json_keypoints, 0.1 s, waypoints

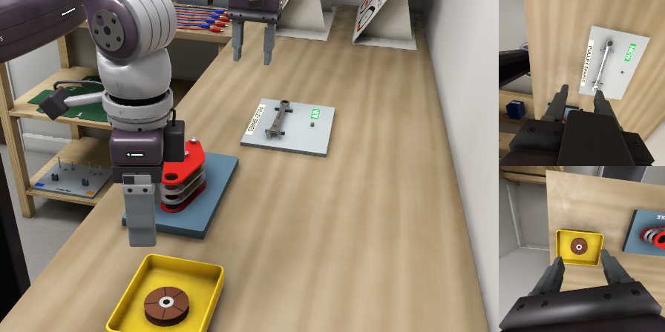R 468 -265 146, -1 0 -100, -38 92 0, 68. L 423 267 157, -1 0 -100, 100 10 -1, 50. Base. Camera 725 -704 517, -25 82 -52, 95 32 4
{"right": {"points": [469.4, -264.7, 265.9, 485.4, -305.3, 145.7, 451.5, -223.8, 146.0]}, "left": {"points": [424.2, 267.2, 276.8, 457.9, 270.5, 156.4, 388.0, 263.6, 157.1]}, "base": [0.0, 0.0, 0.000]}

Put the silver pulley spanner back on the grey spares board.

{"done": true}
